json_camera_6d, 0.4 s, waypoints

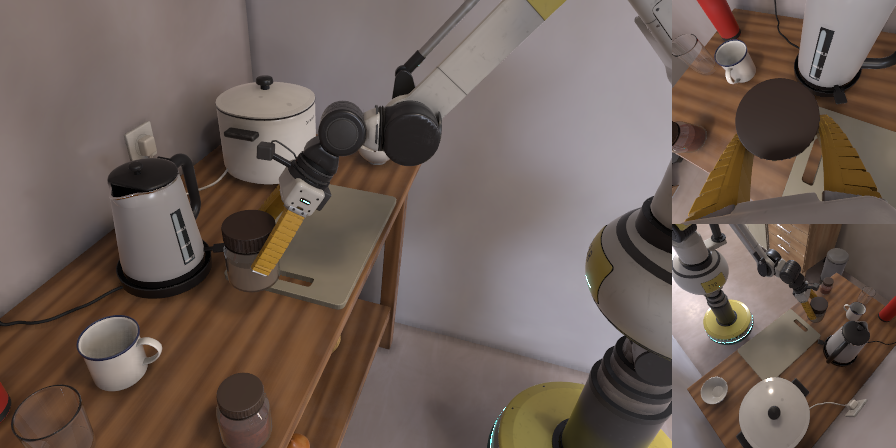R -137 47 842, -56 74 37, -21 -56 80, 86. Camera 644, 1 -82 -57
{"arm": {"position": [-0.137, 0.047, 0.842], "rotation": [-0.799, -0.377, -0.468, -0.207, -0.559, 0.803], "gripper": 0.086}}

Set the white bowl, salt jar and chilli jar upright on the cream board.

{"arm": {"position": [-0.100, -0.036, 0.958], "rotation": [-0.816, -0.487, -0.311, 0.031, -0.575, 0.818], "gripper": 0.076}}
